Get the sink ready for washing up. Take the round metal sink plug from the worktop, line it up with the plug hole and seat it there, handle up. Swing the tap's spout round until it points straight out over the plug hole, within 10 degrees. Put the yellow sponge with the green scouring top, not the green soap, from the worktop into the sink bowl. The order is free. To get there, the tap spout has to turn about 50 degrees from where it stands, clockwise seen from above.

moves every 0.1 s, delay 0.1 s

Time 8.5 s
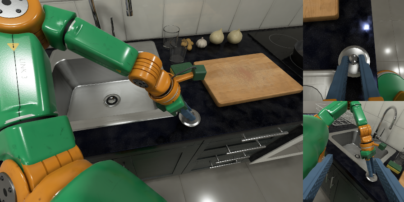C551 R536532258428530562560484578080e590562212 L528588317556582514524500403019e447519310

L466497533500480500500
L465499532500480501500
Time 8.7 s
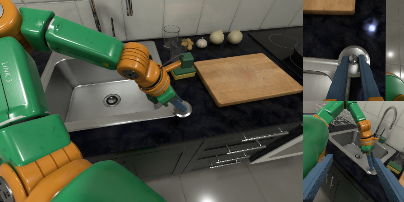C551 R536532258428530562560484578080e590562212 L523586322555582519533499406019e440521308

L465501531501480501500
L464503529501480501500
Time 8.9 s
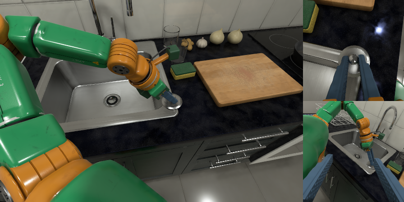C551 R536532258428530562560484578080e591562212 L514585330551582527549499413019e435524306

L463505527501480501500
L463507526501480501500
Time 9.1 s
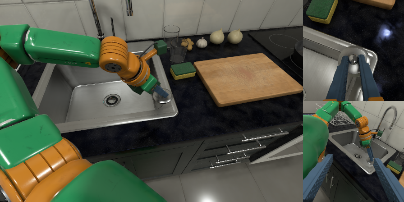C551 R536532258428530562560484578080e590562212 L507586337546582534561499421019e430528305

L463510524501479501500
L463512521500479501500
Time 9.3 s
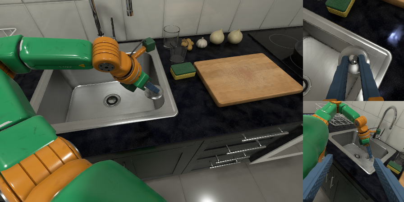C551 R536532258428530562560484578080e591562212 L501587341543582539569499427019e426534303

L463514519500480501500
L462517517500480502500e493550492
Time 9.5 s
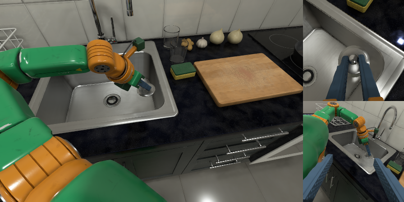C551 R536532258428530562560484578080e591562212 L494589346536582545579499438019e423541302

L461521515501480502500e496542488
L460523513501479502500e497534486
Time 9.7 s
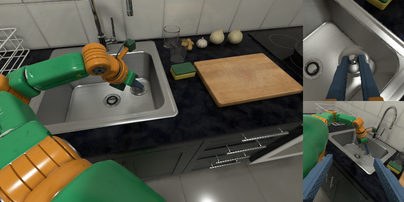C551 R536532258428530562560484578080e591563212 L485593351528582550588498453019e422553301

L460525510500479501500e498528485
L460526509500479501500
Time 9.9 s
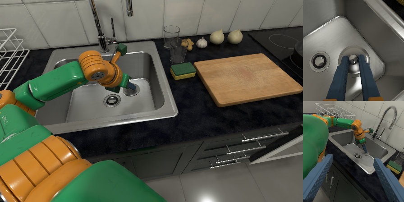C551 R536532258428530562560484578080e591563212 L479597354522582553593499462019e422561297

L460528509500479501500
L461528508501480502500
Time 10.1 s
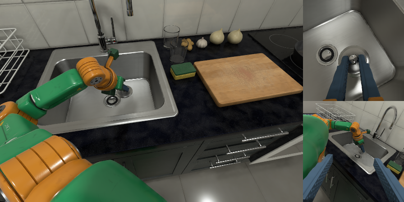C551 R536532258428530562560484578080e591562212 L469604357513582556598499480019e421566294

L462527507501481502500
L464525506500482501500
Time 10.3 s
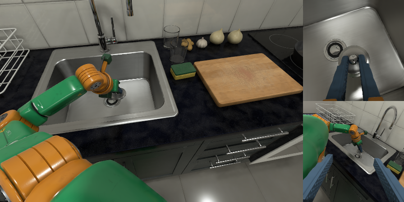C551 R536532258428531562560484578080e591562212 L461610359504582557600499494019e421570291

L471520505500485501500
L479514503501489501500
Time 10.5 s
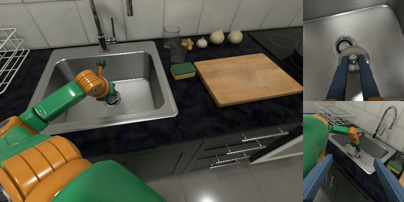C551 R536532258428531562560484578080e591562212 L453615360497582557600499506019e421572289

L488507501501494501500
hold
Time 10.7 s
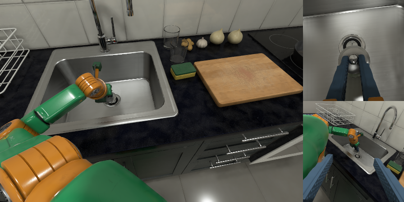C551 R536532258428531562560484578080e591563212 L449618361492582557599500515019e422573288

hold
hold
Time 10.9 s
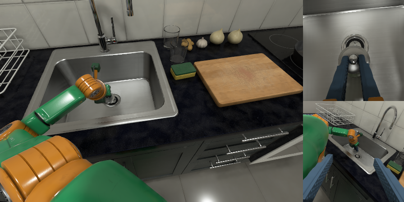C551 R536532258428531562560484578080e591563212 L448619361491582557599500516019e422574288

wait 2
L500499499
hold
L501499499
hold
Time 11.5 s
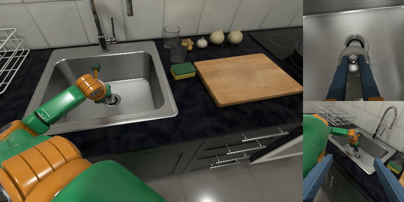C551 R536532258428531562560484578080e591563212 L448619362490582557599500516019e422574288

L500499499
L499500500
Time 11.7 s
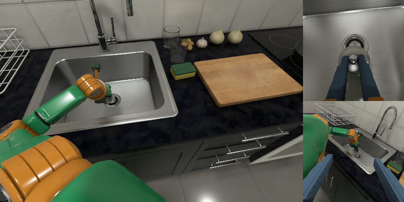C551 R536532258428531562560484578080e591563212 L448619362490582557599500516019e422574288

L499505506
L498511514
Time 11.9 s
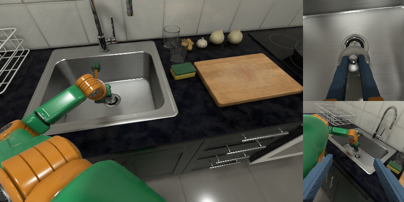C551 R536532258428531562560484578080e591563212 L448619362490582557599500516019e422574288

L497517523
L497522528
